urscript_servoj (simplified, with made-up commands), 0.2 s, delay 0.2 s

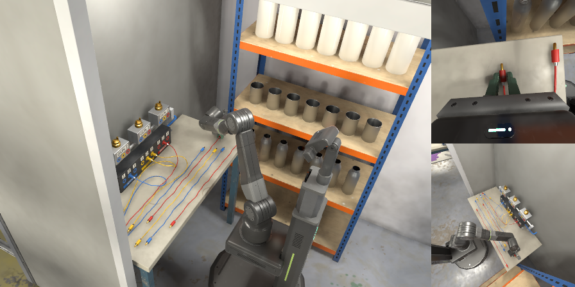R joints 31 39 79 -24 53 73, 489 -411 815, -1 -37 -93, -100 2 0, 18. Torso joints 265. Base. Camera -249 1150 2256, 33 -68 -66, -88 -47 4
servoj([0.5403, 0.6732, 1.3850, -0.4165, 0.9268, 1.2782])
rq_move(213)
set_torso([0.265])
set_base([0.000, 0.000, 0.0000])

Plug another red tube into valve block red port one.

servoj([0.5392, 0.6658, 1.3777, -0.4120, 0.9410, 1.2717])
rq_move(255)
